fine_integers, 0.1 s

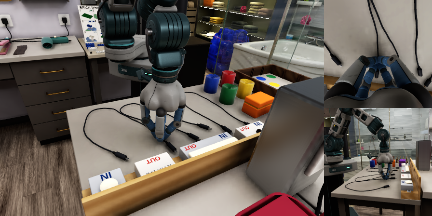R 498 237 20, 1 0 -100, -17 99 0, 0, tips 0 -8 159, 10 0 159, 0 8 159, -10 0 160. Base. Camera 908 333 360, -83 -20 -53, -26 96 5
49836,23660,1979,-2600,31226,-55,0,0,-753,15924,993,0,15940,0,792,15927,-999,0,15957,0,0,0

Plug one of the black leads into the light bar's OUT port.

49741,23634,1788,-2612,31271,-78,1294,0,-1863,15763,1803,0,15725,0,1804,15710,-1810,0,15741,-23,0,1
